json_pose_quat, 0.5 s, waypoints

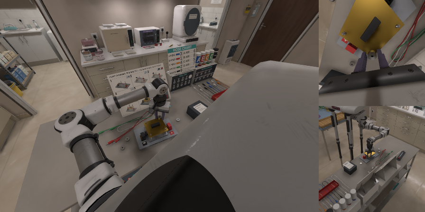R 539 -348 91, 0 0 -100, 84 54 0, 30. Base. Camera 230 -56 597, 53 -49 -69, -68 -73 0
{"arm": {"position": [0.539, -0.348, 0.091], "rotation": [0.001, -0.478, -0.878, 0.001], "gripper": 0.030}, "base": [0.000, 0.000, 0.000]}

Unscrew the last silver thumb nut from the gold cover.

{"arm": {"position": [0.540, -0.348, 0.091], "rotation": [0.000, -0.239, -0.971, 0.001], "gripper": 0.017}}
